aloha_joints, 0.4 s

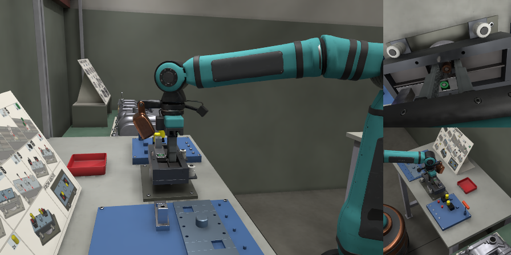R joints 7 -9 108 0 80 -22, 560 -63 962, 0 0 -100, -26 96 0, 26. Camera 450 753 1241, 7 -97 -23, -100 -8 3
[0.125, -0.154, 1.893, -0.002, 1.401, -0.391, 0.23]

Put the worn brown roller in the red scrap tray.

[0.129, -0.153, 1.892, -0.002, 1.402, -0.394, 0.00]
